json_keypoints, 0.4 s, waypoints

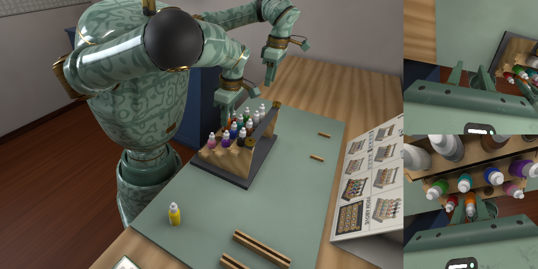R 373 29 919, 0 0 -100, 0 -100 0, 24. L 429 246 987, 0 0 -100, 1 -100 0, 36. Base. Camera 621 -536 1347, -40 67 -63, 85 53 2
{"right": {"points": [372.9, 28.6, 1038.9, 372.8, 50.8, 919.0, 372.9, 6.6, 918.9]}, "left": {"points": [429.1, 246.0, 1107.4, 428.9, 217.6, 987.5, 428.5, 273.7, 987.3]}, "base": [0.0, 0.0, 0.000]}

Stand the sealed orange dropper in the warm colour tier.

{"right": {"points": [372.9, 28.0, 1026.4, 373.0, 47.5, 906.5, 373.2, 9.0, 906.4]}, "left": {"points": [429.1, 246.0, 1107.3, 428.9, 217.6, 987.4, 428.5, 273.7, 987.3]}, "base": [0.2, 0.0, 0.000]}
